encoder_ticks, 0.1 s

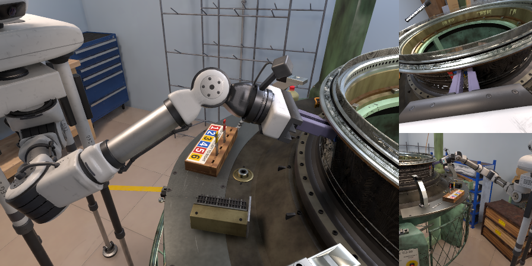R joints 21 99 -65 81 -115 52 -151, 924 304 1321, 74 58 -34, 61 -79 0, 11. Torso joints 685. Base. Camera 1046 -135 1575, -60 59 -53, 72 70 -4
2284,3173,1311,2966,736,2642,333,11,685,0,0,2048

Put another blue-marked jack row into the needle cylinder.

2278,3174,1307,2954,746,2648,323,0,685,0,0,2048
